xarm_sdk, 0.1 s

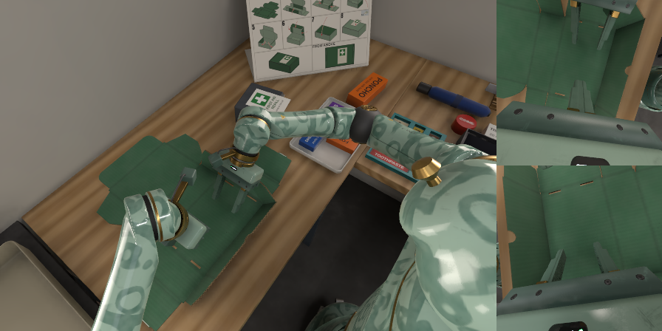R 539 -50 39, 1 55 -83, 100 0 1, 53. L 531 59 110, 12 -37 -92, -99 -3 -11, 0. Base. Camera 261 198 724, 36 -44 -82, -80 -60 -2
right.set_servo_cartesian([538.8, -49.9, 38.9, 179.3, -33.6, 90.3])
right.set_gripper_position(411)
left.set_servo_cartesian([531.3, 59.3, 109.9, -172.9, -21.8, -91.0])
left.set_gripper_position(0)
base.move(0.0, 0.0, 0.0)

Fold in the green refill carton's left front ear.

right.set_servo_cartesian([541.4, -37.4, 38.1, 179.5, -35.4, 90.3])
right.set_gripper_position(611)
left.set_servo_cartesian([486.8, 85.4, 110.8, -171.1, -14.9, -90.6])
